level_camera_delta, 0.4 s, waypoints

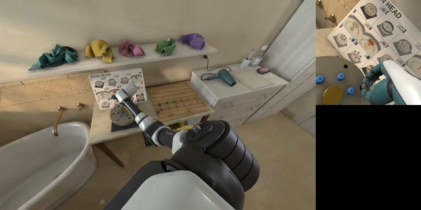R -236 608 576, 0 100 0, -53 0 85, 13, tips 15 33 124, 24 60 125, 6 61 125, -10 43 56, -22 41 51. Base. Head -47 48. Camera 1558, 0 74 67, 100 0 0

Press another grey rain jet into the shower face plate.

R498501500500500500488t501517494i498490497m501492496r500500500l501499501
